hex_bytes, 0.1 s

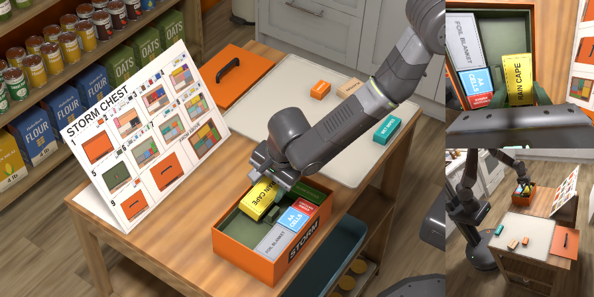R 57 1095 946, -19 97 15, -77 -25 59, 54. Camera 1215, -3 71 70, 100 4 0

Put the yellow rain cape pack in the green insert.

7F57EF845800800800919
